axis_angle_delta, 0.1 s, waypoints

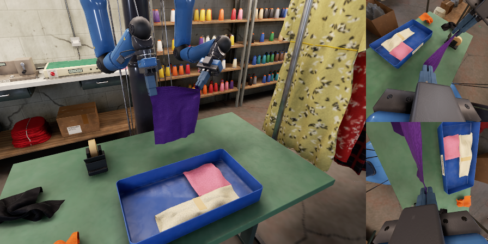R 413 -93 274, 25 4 -97, 97 -1 25, 6. L 413 109 272, 36 -70 -62, -88 -48 2, 2. Base. Camera 1117 -287 548, -79 36 -49, 42 91 -1

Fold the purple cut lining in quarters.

right position: -1.2 0.4 0.0; rotation: 0.96 -0.27 -0.10 0.9; gripper: 0.4
left position: -0.7 0.2 0.1; rotation: -0.27 -0.18 -0.95 4.3; gripper: 0.2
base: 0.0 0.0 0.0
